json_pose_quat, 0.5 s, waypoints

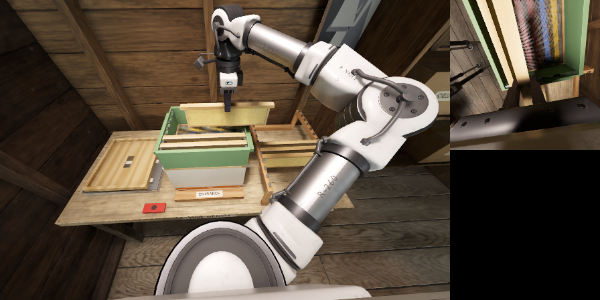R 709 -37 437, 0 0 -100, 100 -1 0, 21. Base. Camera 248 -4 733, 65 -4 -76, -5 -100 0
{"arm": {"position": [0.709, -0.037, 0.437], "rotation": [0.001, -0.710, -0.704, 0.001], "gripper": 0.021}, "base": [0.000, 0.000, 0.000]}

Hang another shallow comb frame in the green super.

{"arm": {"position": [0.728, 0.054, 0.420], "rotation": [0.001, -0.710, -0.704, -0.001], "gripper": 0.000}}
